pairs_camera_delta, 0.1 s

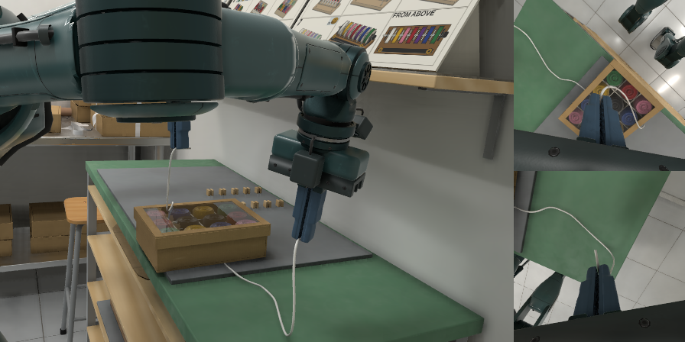R 61 77 626, -15 92 35, 86 30 -41, 2. L -126 -48 783, 1 100 9, -82 -5 57, 2. Base. Camera 369, 9 -97 -22

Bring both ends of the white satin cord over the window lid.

R: position x=+0 y=+0 z=+0 grip=+2 | L: position x=+6 y=+31 z=+17 rotation rx=+0.0 ry=+6.0 rz=+0.2 grip=+2 | base forward=+0 left=+0 turn_left=+0.0
